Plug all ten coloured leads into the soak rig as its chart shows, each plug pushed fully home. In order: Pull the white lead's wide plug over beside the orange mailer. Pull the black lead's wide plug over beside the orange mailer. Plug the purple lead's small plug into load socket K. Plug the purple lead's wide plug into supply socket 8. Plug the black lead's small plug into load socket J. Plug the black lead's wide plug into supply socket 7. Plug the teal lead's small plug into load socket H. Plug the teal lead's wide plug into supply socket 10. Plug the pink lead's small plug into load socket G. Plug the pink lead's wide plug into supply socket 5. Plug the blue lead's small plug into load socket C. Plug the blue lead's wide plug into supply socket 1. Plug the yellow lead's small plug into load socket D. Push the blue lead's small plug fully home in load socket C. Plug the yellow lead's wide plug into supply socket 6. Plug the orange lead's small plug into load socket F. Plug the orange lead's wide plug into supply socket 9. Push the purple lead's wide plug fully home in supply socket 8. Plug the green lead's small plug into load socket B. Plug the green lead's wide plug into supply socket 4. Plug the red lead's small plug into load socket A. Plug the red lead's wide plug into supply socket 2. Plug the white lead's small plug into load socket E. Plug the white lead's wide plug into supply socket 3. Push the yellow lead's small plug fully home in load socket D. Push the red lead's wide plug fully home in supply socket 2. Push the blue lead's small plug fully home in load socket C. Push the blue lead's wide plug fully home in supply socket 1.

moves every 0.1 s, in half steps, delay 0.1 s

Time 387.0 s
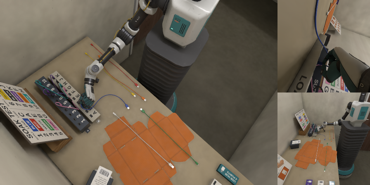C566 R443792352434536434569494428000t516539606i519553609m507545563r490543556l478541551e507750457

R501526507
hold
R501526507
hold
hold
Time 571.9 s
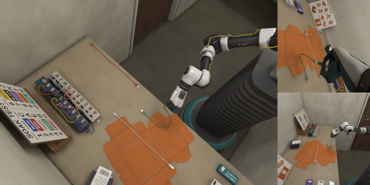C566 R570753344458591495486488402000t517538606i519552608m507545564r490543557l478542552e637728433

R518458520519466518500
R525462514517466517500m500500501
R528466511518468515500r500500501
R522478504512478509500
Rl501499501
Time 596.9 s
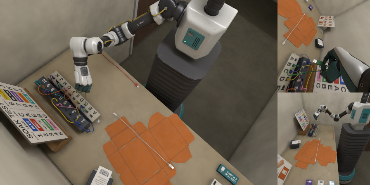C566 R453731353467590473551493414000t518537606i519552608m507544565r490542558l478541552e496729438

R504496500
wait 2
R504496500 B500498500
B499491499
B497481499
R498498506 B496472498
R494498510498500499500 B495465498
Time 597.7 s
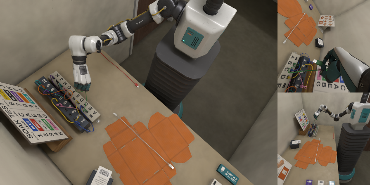C566 R451730355466590473551493414000t518537606i519552608m507544565r490542558l478541552e493729441

B495459497
B494457497
R505496498 B494457497
B494460497
B495465498
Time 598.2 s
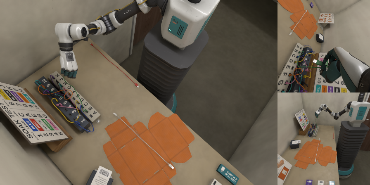C566 R433731373467590473550492414000t518537606i519552608m507544565r490542558l478541552e478729456

B496473498
B498483499
hold
hold
hold
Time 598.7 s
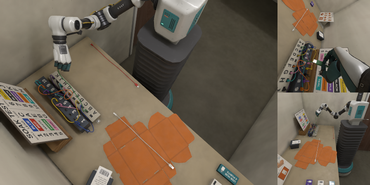C566 R426731380466590473550492413000t518537606i519552608m507544565r490542558l478541552e470729464

hold
hold
hold
hold
hold
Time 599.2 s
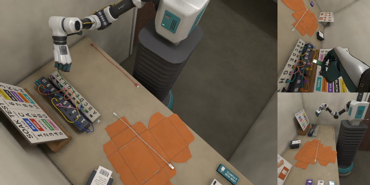C566 R426731380466590473550492413000t518537606i519552608m507544565r490542558l478541552e470729465

hold
R501512485495490509500
R496530471489482519500
R492544463487476525500
R491544461486476527500
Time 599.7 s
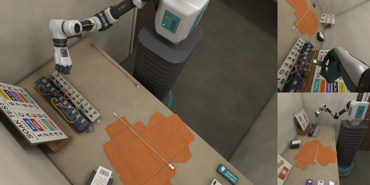C566 R425734376462586466556492418000t518537606i519552608m507544565r490542558l478541552e471730464

R493544461485478529500
R495546462485478531500
R495548460485480531500
R496552458486480531500
R496562452486484531500
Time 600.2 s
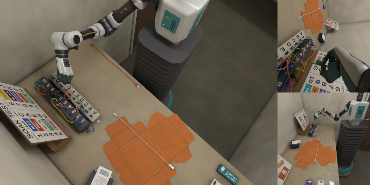C566 R422745366452571450571498430000t518537606i519552608m507544565r490542558l478541552e477736460

R497570444488486527500
R499576434493490519500
R500574425496496511500t501505498i501496498m500501499
R498568423t501506497i501495497r499501499
R497562427499500502500t501507497i501494496m500501498l500501499
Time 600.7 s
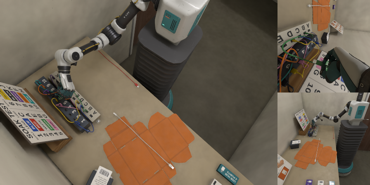C566 R421762351446559441576506436000t518538606i520552608m507545564r490542557l478541552e485740448

R496554441t501508497i501493496
R499552457t501508496r500500499
R503544475t501509495i501492495
R504536489t500506497i498495497
R505522498t500504498i499496498m500499502r500500501l501499501
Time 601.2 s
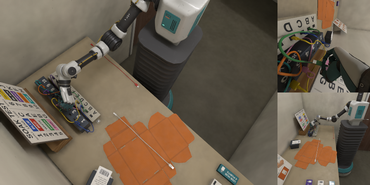C566 R420775340446559441577506436000t517539606i519552608m507545563r490543556l478542551e486735434

Rm500499503r500499502l501499502
Rm500499502l501499501
hold
hold
Rr500501499
hold
R501494503
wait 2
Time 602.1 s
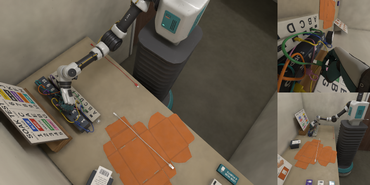C566 R420778340446559441576506436000t517538606i519552608m507544565r490543557l478541552e487735433

hold
R504496499494506504500
R504496499488510509500
R506496500483514511500
R503494499483516511500
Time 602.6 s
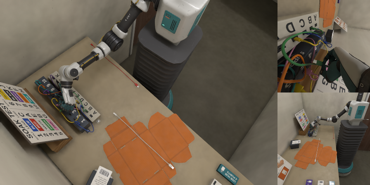C566 R420777340442555440574505433000t517538606i519552608m507544565r490543557l478541552e488736435

R503500499
R503504499
R503504499497500501500
hold
hold
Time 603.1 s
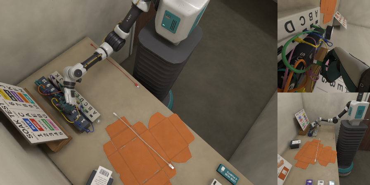C566 R420778339436549441569503428000t517538606i519552608m507544565r490543557l478541552e491740437

hold
R504498501497502501500
R505500504495502502500
R504502501
R501500496
R499500491
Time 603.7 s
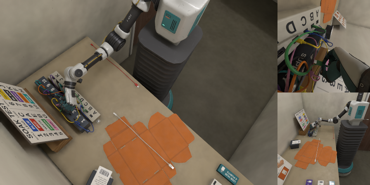C566 R420779340435547440569502427000t517538606i519552608m507544565r490543557l478541552e492740438

R501500492
R502502494499500502500
R504500495497500503500
R505498498
hold
